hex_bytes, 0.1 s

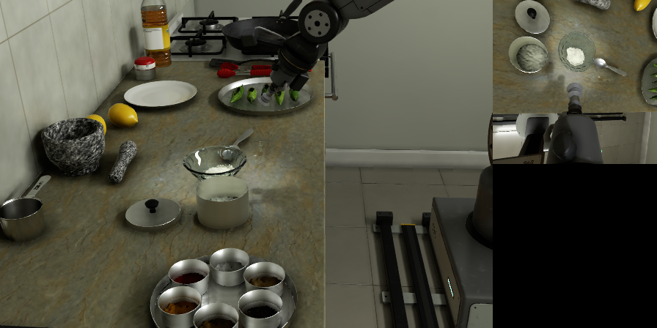R 16 417 1057, -53 82 23, -19 -37 91, 40. Camera 607, -2 46 89, 100 4 0

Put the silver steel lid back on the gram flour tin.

8617DC844813801803000
